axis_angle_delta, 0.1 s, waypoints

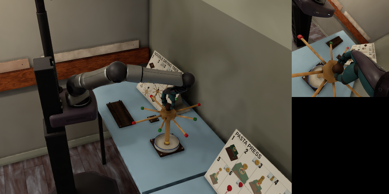R 522 -197 1055, 0 -1 -100, -35 94 0, 33, tips 15 22 124, 24 70 125, 6 69 125, -10 40 65, -21 39 59. Base. Camera -45 -1614 2115, 25 80 -55, 95 -30 0

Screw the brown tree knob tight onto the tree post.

position: -0.1 -0.2 0.1; rotation: 0.00 -0.02 -1.00 19.0; gripper: 1.7; thumb: 0.2 2.2 -0.5; index: -0.1 -1.1 -0.2; middle: 0.0 -0.9 -0.3; ring: 0.0 0.0 -0.2; little: 0.1 0.1 -0.2
base: -0.1 -0.1 0.0
